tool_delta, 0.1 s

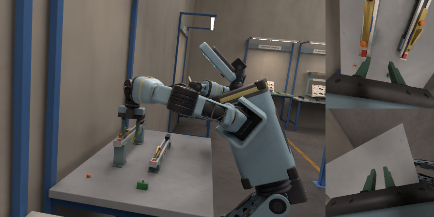R 229 351 1918, 0 100 1, 93 1 -37, 21. L -114 330 1257, 0 100 1, 99 0 -16, 50. Base. Camera 501, 2 16 99, 100 -10 0

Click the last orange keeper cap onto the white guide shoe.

R500500500500500500500 L455460503501499500500 B500500500
